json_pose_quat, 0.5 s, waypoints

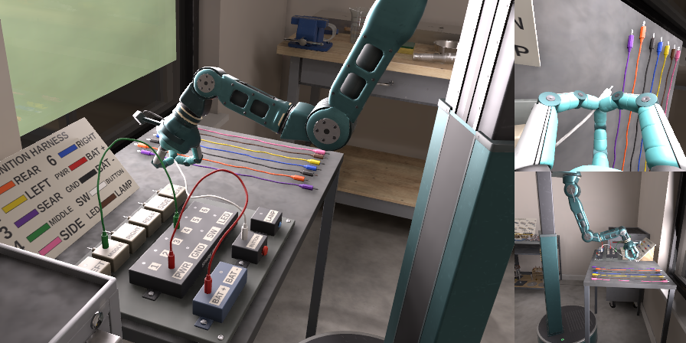R 502 -222 846, 15 -50 -85, -71 -65 25, 2, tips 0 -11 135, 6 3 133, -9 5 136. Base. Camera 434 888 1397, -11 -88 -46, -99 9 6
{"arm": {"position": [0.502, -0.222, 0.846], "rotation": [0.210, 0.894, -0.358, 0.169], "gripper": 0.002, "thumb": [0.000, -0.011, 0.135], "index": [0.006, 0.003, 0.133], "middle": [-0.009, 0.005, 0.136]}, "base": [0.000, 0.000, 0.000]}

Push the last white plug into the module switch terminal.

{"arm": {"position": [0.502, -0.222, 0.856], "rotation": [0.211, 0.894, -0.359, 0.168], "gripper": 0.000, "thumb": [0.000, -0.006, 0.132], "index": [0.002, 0.001, 0.131], "middle": [-0.002, 0.001, 0.131]}}
